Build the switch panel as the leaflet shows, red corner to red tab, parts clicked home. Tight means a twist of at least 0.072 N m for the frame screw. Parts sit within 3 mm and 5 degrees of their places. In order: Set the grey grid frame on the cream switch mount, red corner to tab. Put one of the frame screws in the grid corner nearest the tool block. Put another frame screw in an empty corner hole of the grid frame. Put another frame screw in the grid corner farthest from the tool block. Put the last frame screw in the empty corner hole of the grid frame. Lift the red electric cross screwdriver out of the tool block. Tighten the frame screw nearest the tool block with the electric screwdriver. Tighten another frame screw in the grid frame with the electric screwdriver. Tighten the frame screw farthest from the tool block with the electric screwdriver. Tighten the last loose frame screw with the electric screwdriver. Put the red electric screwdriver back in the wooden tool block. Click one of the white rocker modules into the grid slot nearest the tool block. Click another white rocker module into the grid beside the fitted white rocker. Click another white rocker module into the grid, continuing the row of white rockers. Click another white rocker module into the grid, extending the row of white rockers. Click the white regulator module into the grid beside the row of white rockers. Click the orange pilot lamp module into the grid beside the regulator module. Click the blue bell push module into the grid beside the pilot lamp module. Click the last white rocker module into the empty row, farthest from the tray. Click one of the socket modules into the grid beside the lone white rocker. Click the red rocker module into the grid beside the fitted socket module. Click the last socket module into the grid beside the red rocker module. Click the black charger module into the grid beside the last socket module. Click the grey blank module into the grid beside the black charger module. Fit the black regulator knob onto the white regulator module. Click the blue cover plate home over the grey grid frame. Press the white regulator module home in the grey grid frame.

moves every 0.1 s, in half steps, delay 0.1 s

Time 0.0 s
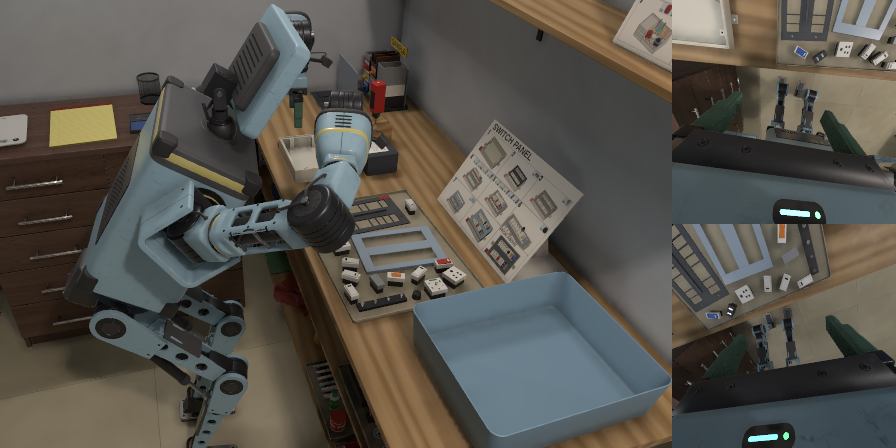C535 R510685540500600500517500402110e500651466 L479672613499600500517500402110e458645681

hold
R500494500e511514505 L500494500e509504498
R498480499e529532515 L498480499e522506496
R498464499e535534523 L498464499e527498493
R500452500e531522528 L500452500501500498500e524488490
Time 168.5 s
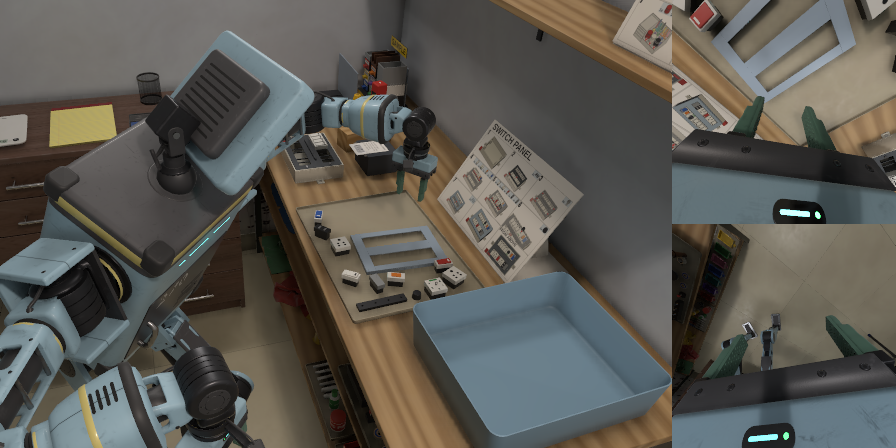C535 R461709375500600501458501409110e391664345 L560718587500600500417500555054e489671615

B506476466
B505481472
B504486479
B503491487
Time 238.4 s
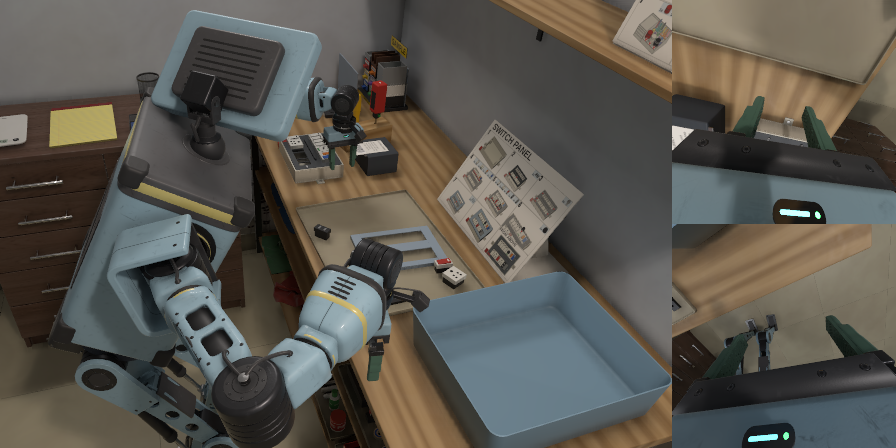C535 R522709440499600501514501401110e480664377 L512727643500600500407500464054e437681655

L500500500
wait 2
B501500499
B507497489
B518492472
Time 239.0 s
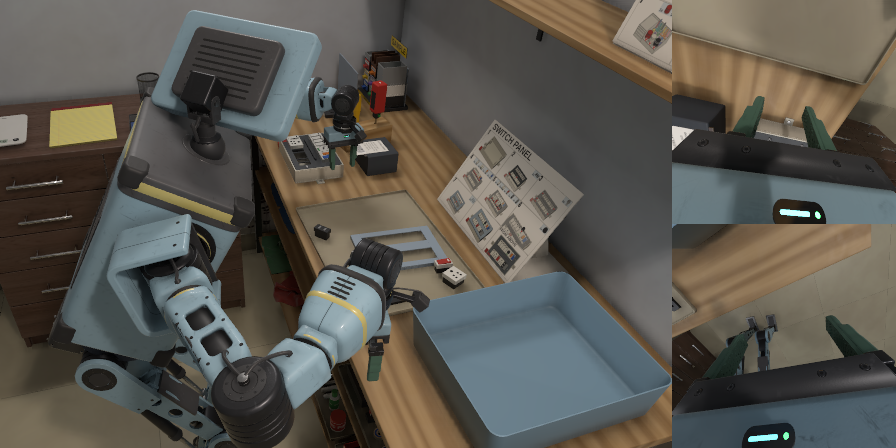C535 R522708440500600501514501401110e480664377 L513727643500600500406500465054e437681655

B528487456
B533485448
B530486452
B522490465
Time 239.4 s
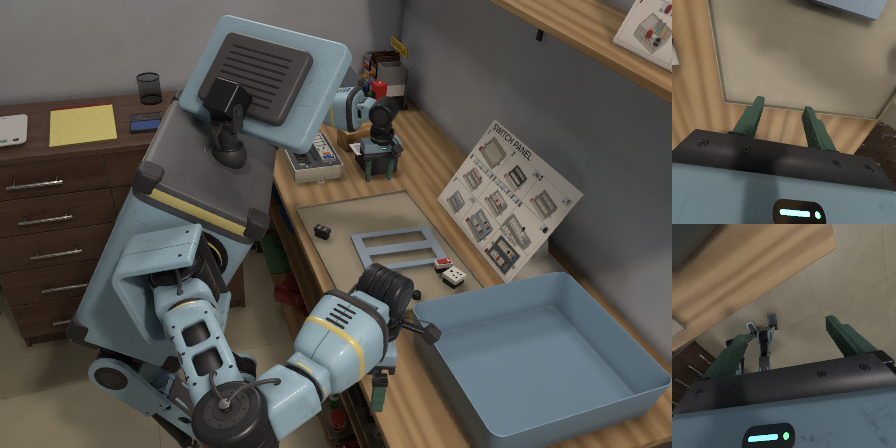C535 R526709421499600501500501400110e475664366 L544727623500600500403500478054e465681647

B510496484
hold
hold
hold
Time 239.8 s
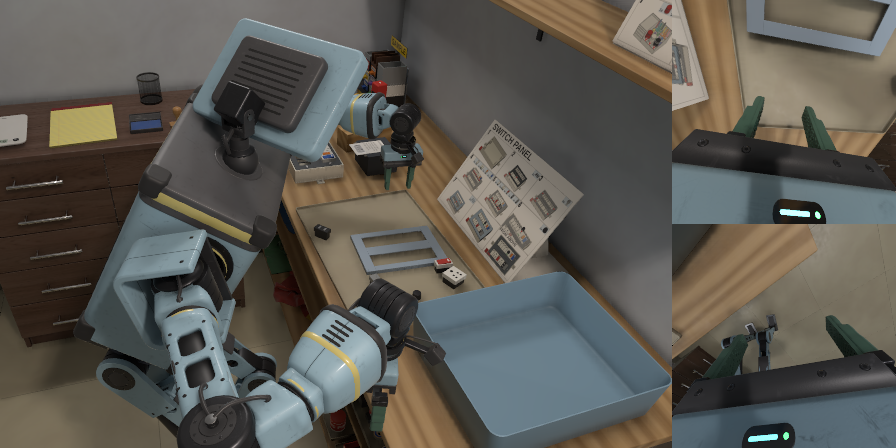C535 R525709415500600501496501400110e472664361 L552727616500600500402500482054e481681641

hold
hold
hold
hold
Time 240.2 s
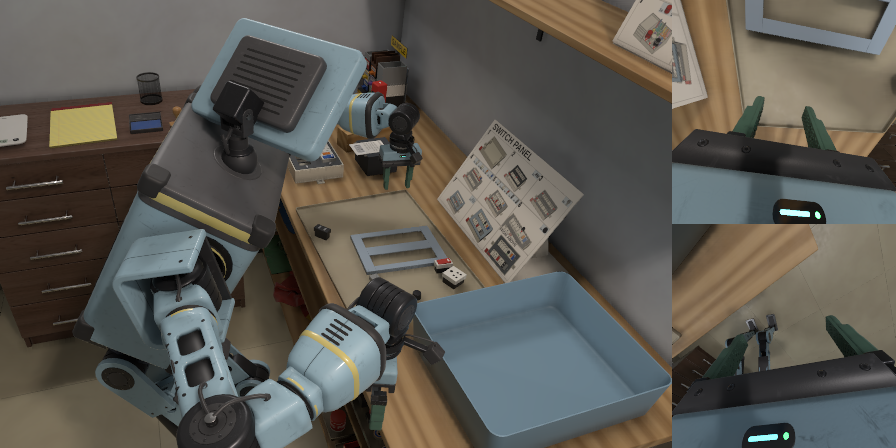C535 R525709415499600501496501400110e472664361 L552727616500600500402500482054e480681642

L505500489
L512500475
L523500453
L532502430500498500500
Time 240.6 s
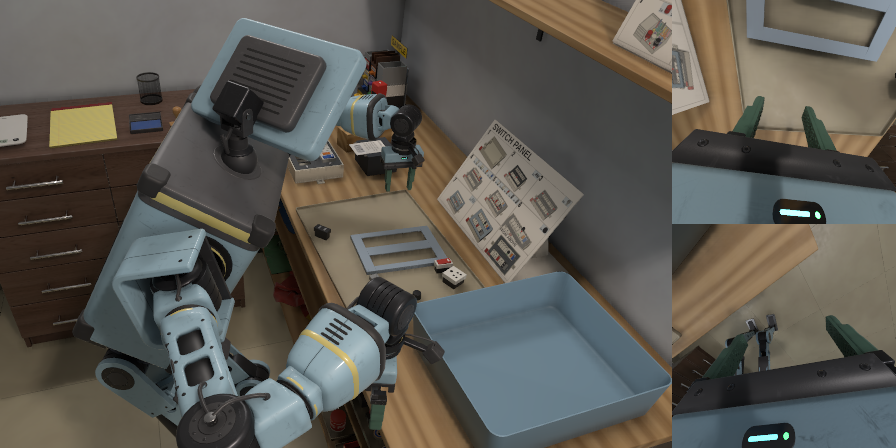C535 R525709415500600501496501400110e472664361 L554727613500600500402500482054e482682641

L542504409500496500500
L550502393
L552502385500498500500
L554502383500496500500e581512430
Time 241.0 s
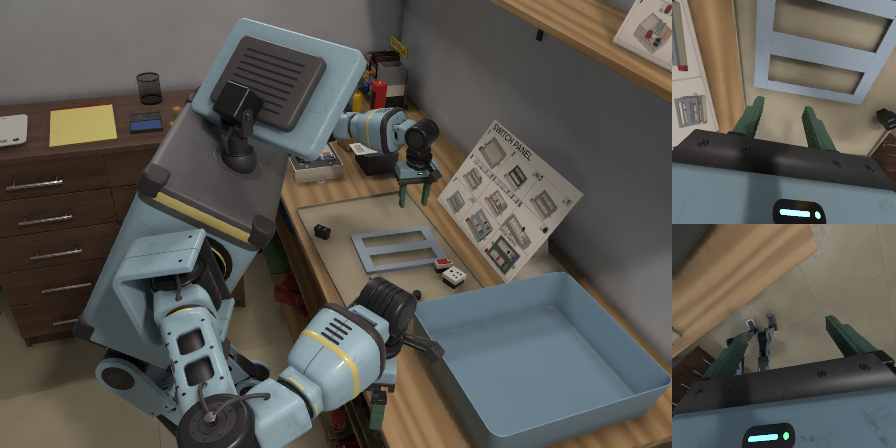C535 R525709415499600501496501400110e472664361 L563727591500600500402500480054e496686632

L554506383500496500500e577504425
L553508386499496498500e573508419
L548518392e562514417
L542528406500498500500e547512424
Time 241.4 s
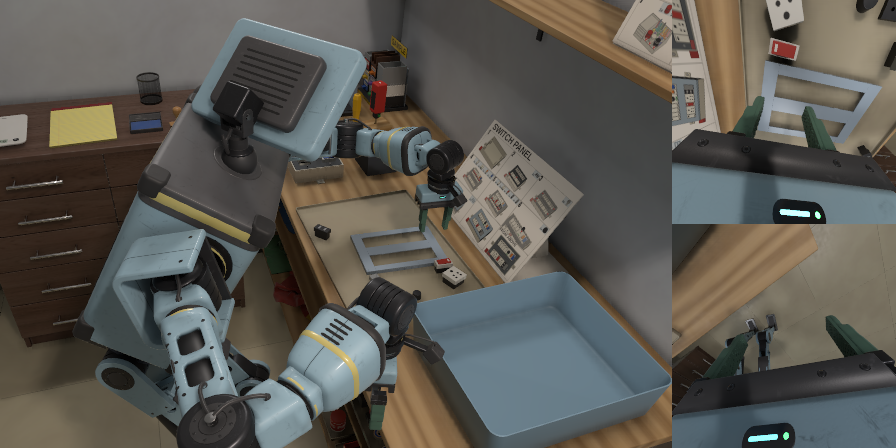C535 R525709415499600501496501400110e472664361 L575729566500600500403500477054e513689615

L529542436
L515552465
L505546487499500498500
L501532497
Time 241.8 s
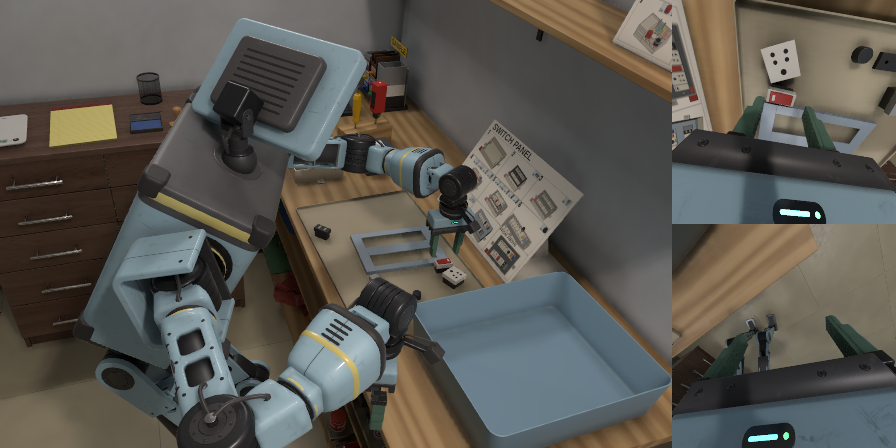C535 R525709415499600501496501400110e472664361 L580739554499600500403499476054e521692601

L498516501
hold
hold
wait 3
L505500504
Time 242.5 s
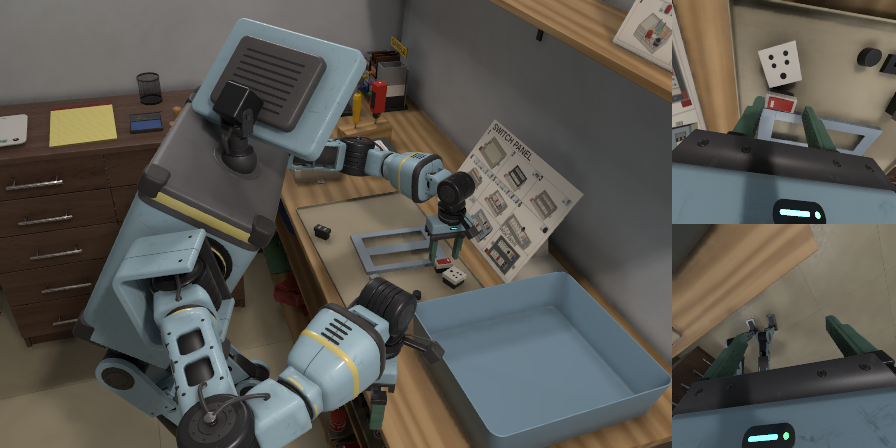C535 R525709415500600501496501400110e472664361 L580742554500600500403500476054e520694601

L506502505
L505516504
L501528502
L500524500
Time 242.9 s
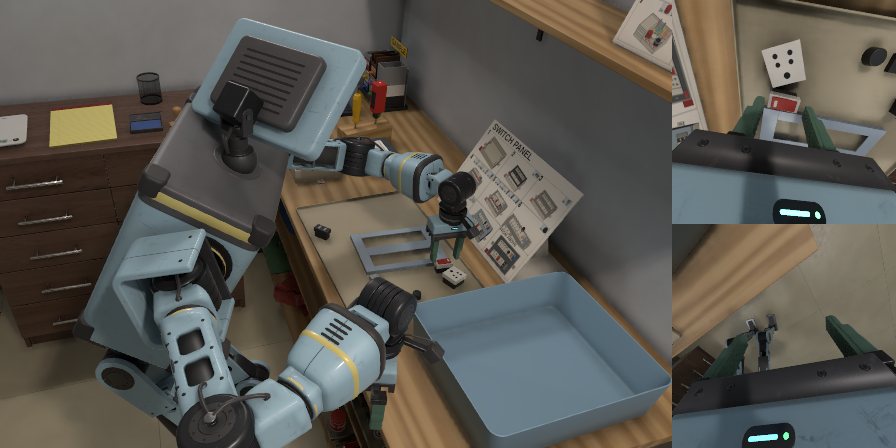C535 R525709415500600501496501400110e472664361 L581743554500600500403500476054e520695601

L500514500
hold
hold
L500500500500500500460
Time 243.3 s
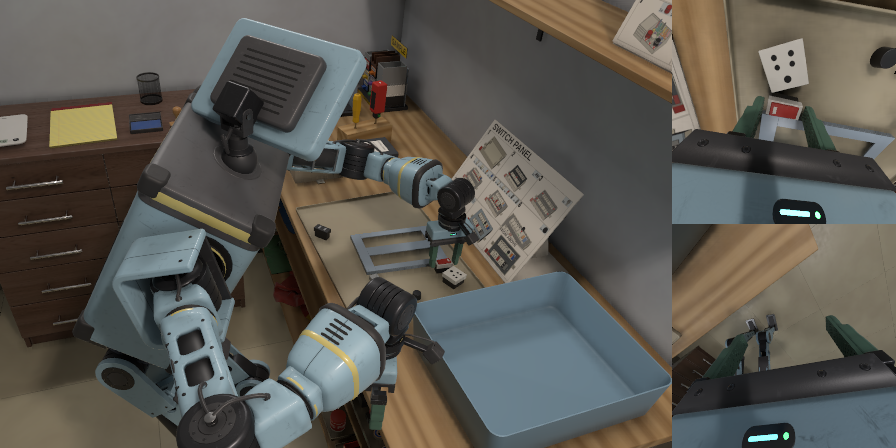C535 R525709415500600501496501400110e472664361 L581747554500600500403500476054e520696601

L500500500500502500460
L500500500500502500460
L500500500500500500490
L500500500500498500490
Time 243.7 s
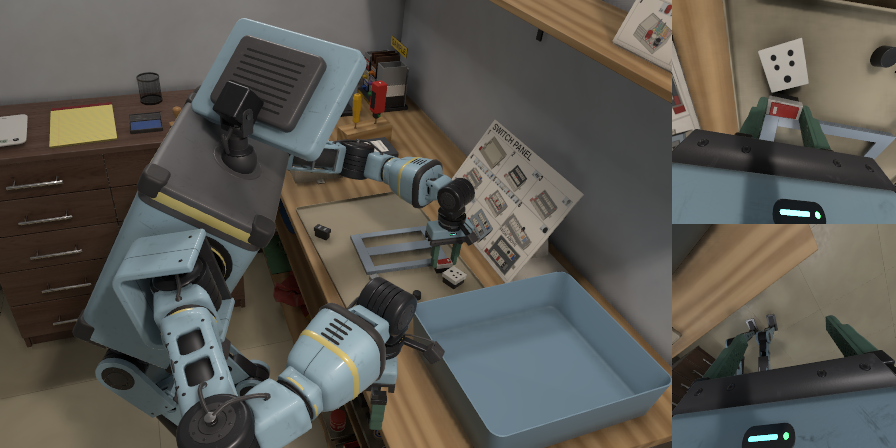C535 R525709415500600501496501400110e472664361 L581747555500600500403500477044e520696601

L500500500500500500490
hold
hold
hold
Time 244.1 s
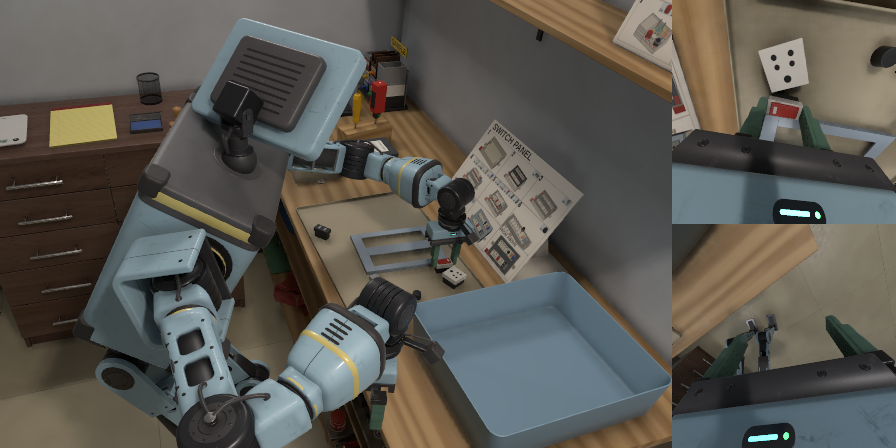C535 R525709415500600501496501400110e472664361 L581747555500600500403500477044e520696601

hold
L500488500
L500472500
L500448500
L498432501
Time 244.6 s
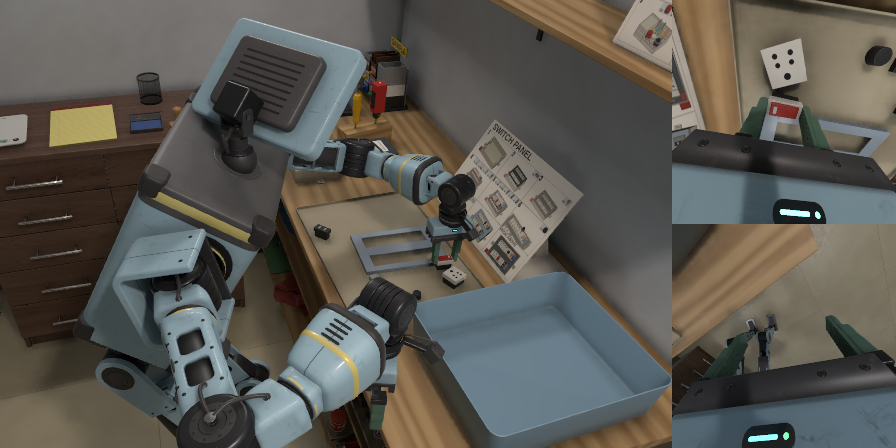C535 R525709415500600501496501400110e472664361 L581743555500600500403500477044e520695601

L492432517
L481442540500498500500
L466456571
L456468598e449482581
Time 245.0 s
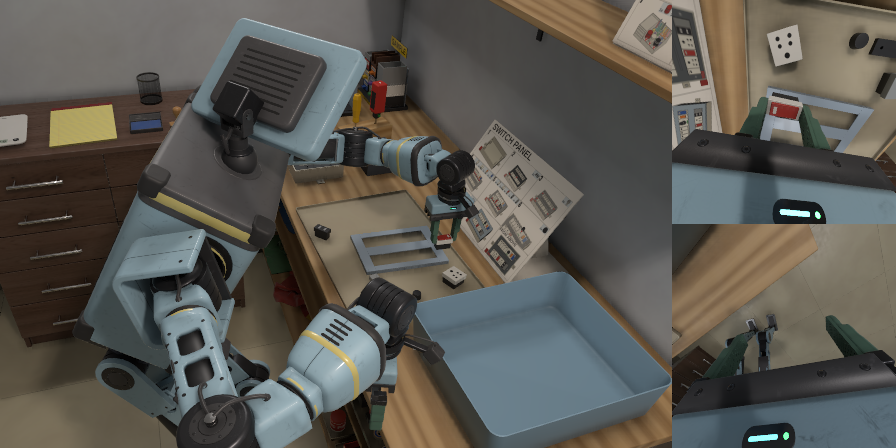C535 R525709415500600501496501400110e472664361 L578729561500600500403500476044e519690605

L448482611e434480588
L444490613501498502500e426486582
L443492614
L440494614500498500500
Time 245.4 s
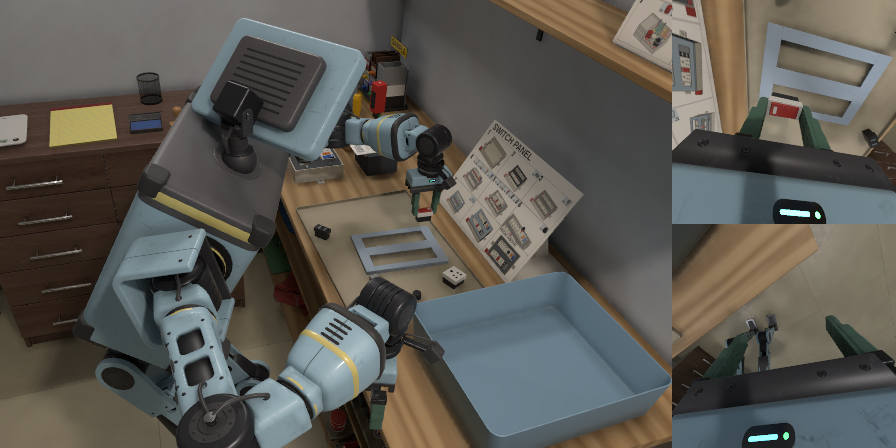C535 R525709415500600501496501400110e472664361 L567725585500600500403500475044e506686624

L436494612500498500500
L432492610
L431492608501498502500
L430492606
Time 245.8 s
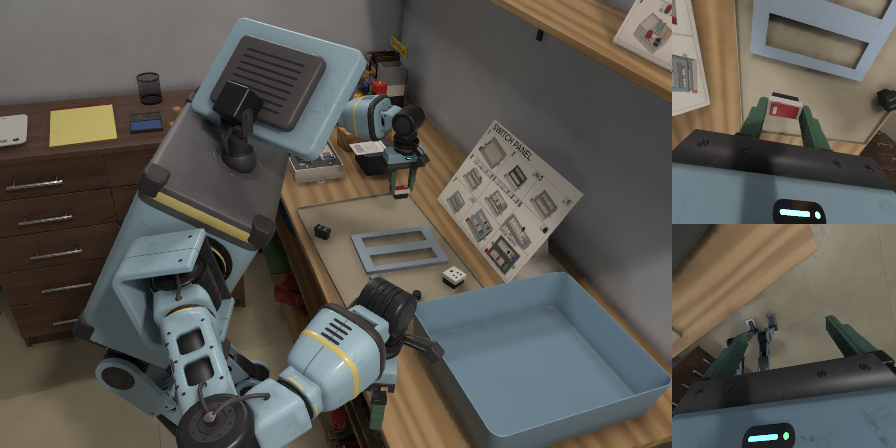C535 R525709415500600501496501400110e472664361 L552723610501600500403501474044e486682639

L426492604
L422492602500498500500
L420492599
L419492597501498502500
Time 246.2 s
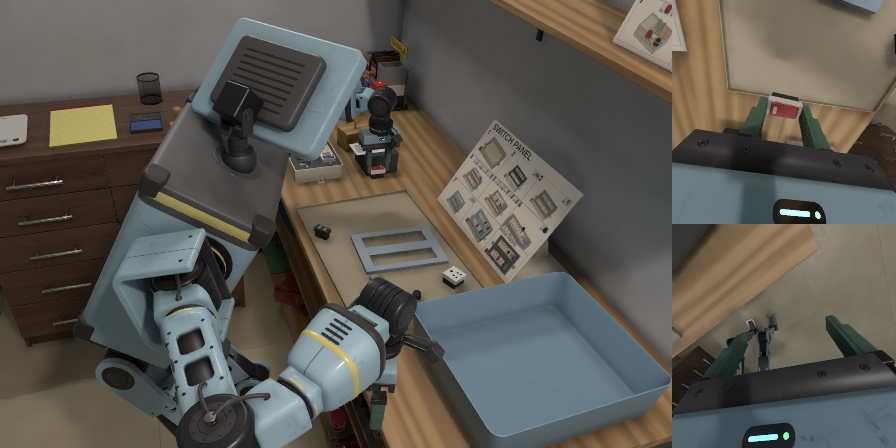C535 R525709415500600501496501400110e472664361 L536722633501600500404501473044e463674647

L414492598e411456501
L413492596e416462494
L411492593500498500500e420464489
L408492589e428468486
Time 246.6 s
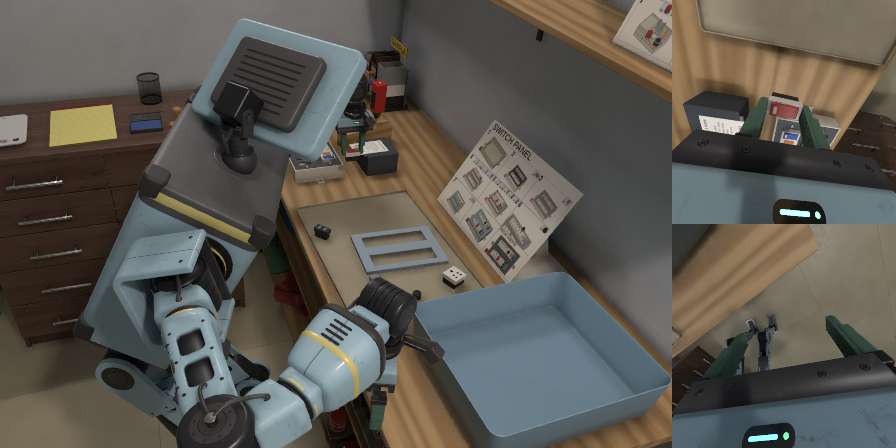C535 R525709415499600501496501400110e472665361 L517720655500600500404500472044e443664648

L407492588501498502500
L405494584
L401494582501498502500
L400496581
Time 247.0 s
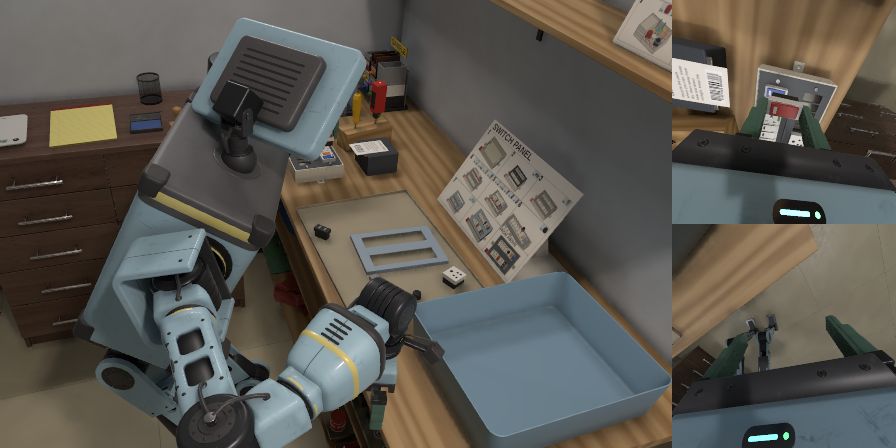C535 R525709415500600501496501400110e472664361 L497719674500600500404500470044e428657645

L408506575500498500500e465498488
L420520564e476506493
L446538544e485510496
L470548523
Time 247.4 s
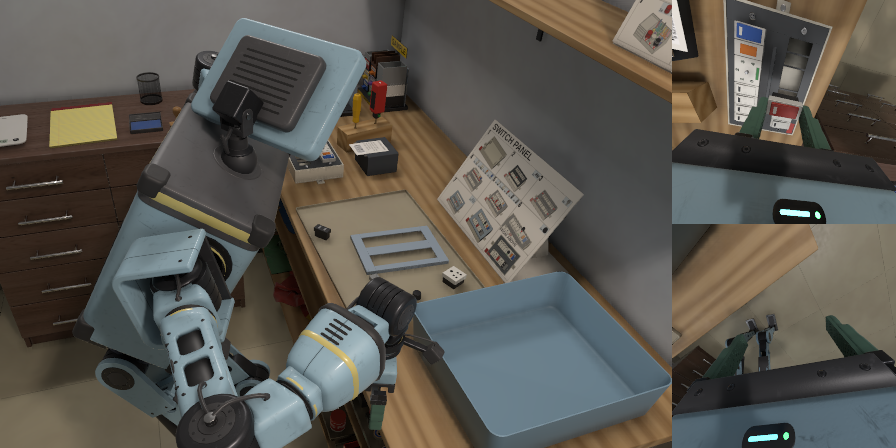C535 R525709415500600501496501400110e472664361 L478722689500600500405500469044e420656642

L490544510
L498532501
L502516499
hold
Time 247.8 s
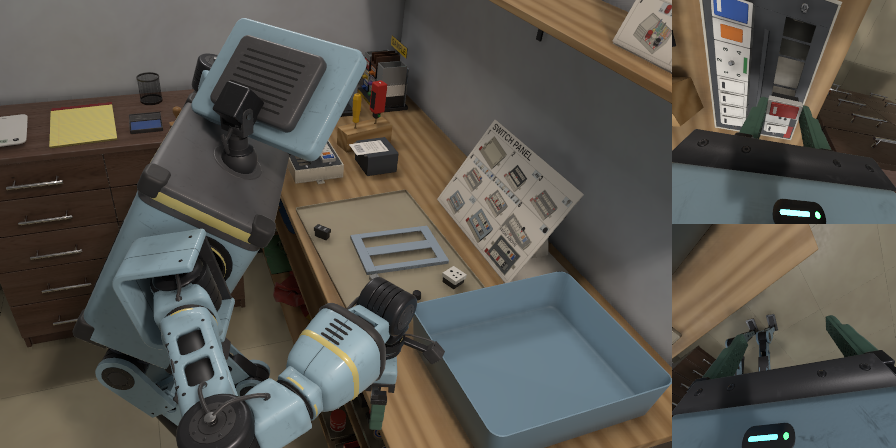C535 R525709415500600501496501400110e472664361 L476730691500600500405500469044e419658642

L500500500
hold
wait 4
L500508500
L500518500
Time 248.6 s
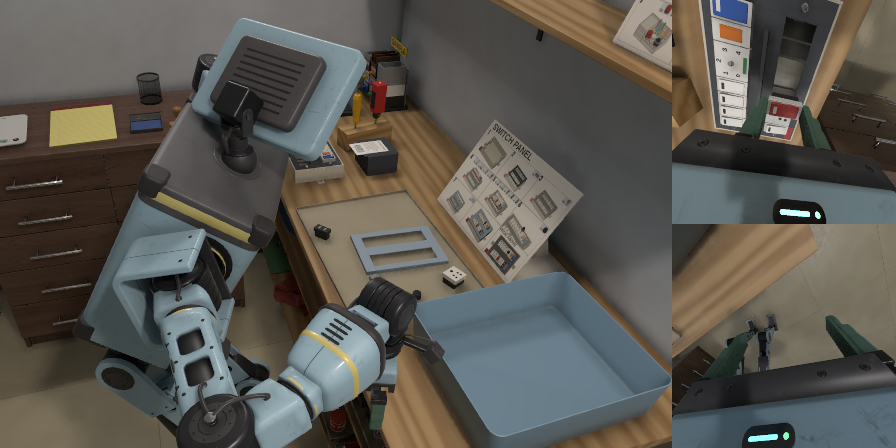C535 R525709415500600501496501400110e472664361 L476731691500600500405500469044e419658642

L502524499
L502524499
L500522500
L500522500
